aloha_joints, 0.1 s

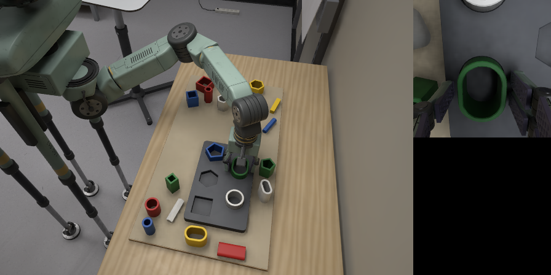R joints -36 110 86 92 70 93 34, 742 -115 55, 0 0 -100, -100 3 0, 64. Torso joints 587. Base. Camera 724 -618 820, -10 61 -79, 98 17 0
[-0.623, 1.912, 1.499, 1.606, 1.229, 1.631, 0.598, 0.53, 0.587, 0.000, 0.000, 0.000]

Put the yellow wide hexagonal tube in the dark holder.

[-0.623, 1.918, 1.494, 1.601, 1.224, 1.637, 0.600, 0.53, 0.587, 0.000, 0.000, 0.000]
